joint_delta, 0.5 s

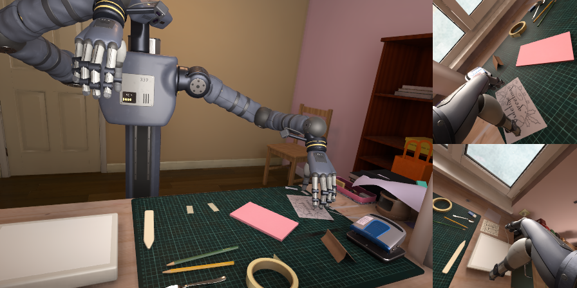R joints 106 12 -77 83 -112 95 -113, 586 16 334, 0 0 -100, 100 0 0, 96, tips 15 -12 123, 21 106 124, 4 106 125, -13 107 122, -28 104 102. L joints -16 66 24 90 79 -61 -21, 456 569 43, 1 0 -100, -99 15 -1, 96, tips 15 12 123, 21 -106 124, 4 -106 125, -13 -107 122, -28 -104 102. Torso joints 579. Camera 1128 141 384, -95 17 -27, 15 99 9

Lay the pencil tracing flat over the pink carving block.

L503487483490493517487500
